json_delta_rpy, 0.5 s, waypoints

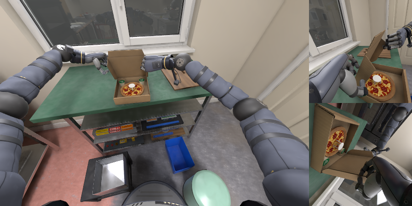R 694 48 180, 89 40 -22, -43 90 -10, 0, tips 18 37 106, 20 50 108, 6 45 63, -10 43 56, -22 42 50. L 687 245 151, -8 -62 -78, -75 55 -36, 23, tips 17 -21 106, 17 -73 108, 6 -44 74, -10 -40 66, -22 -39 60. Base. Head 0 46. Camera 131 0 444, 70 0 -72, 0 -100 0

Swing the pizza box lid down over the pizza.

{"right": {"position": {"x": 0.3, "y": 0.3, "z": -0.8}, "rotation": {"roll": -0.1, "pitch": 0.0, "yaw": 0.0}, "grip": 0.01, "thumb": {"thumb_x": 0.5, "thumb_y": 10.5, "thumb_z": -6.1}, "index": {"index_x": 1.7, "index_y": -9.3, "index_z": -6.4}, "middle": {"middle_x": 0.0, "middle_y": -0.8, "middle_z": -0.3}, "ring": {"ring_x": -0.1, "ring_y": 0.2, "ring_z": 0.0}, "little": {"little_x": 0.3, "little_y": 0.0, "little_z": -0.1}}, "left": {"position": {"x": 0.2, "y": 1.1, "z": -0.3}, "rotation": {"roll": 0.1, "pitch": -0.1, "yaw": 0.0}, "thumb": {"thumb_x": -0.1, "thumb_y": 0.1, "thumb_z": 0.0}, "index": {"index_x": -0.4, "index_y": 0.1, "index_z": 0.0}, "middle": {"middle_x": 0.0, "middle_y": 0.8, "middle_z": -0.7}, "ring": {"ring_x": 0.0, "ring_y": 0.0, "ring_z": 0.1}, "little": {"little_x": 0.2, "little_y": 0.0, "little_z": 0.0}}}
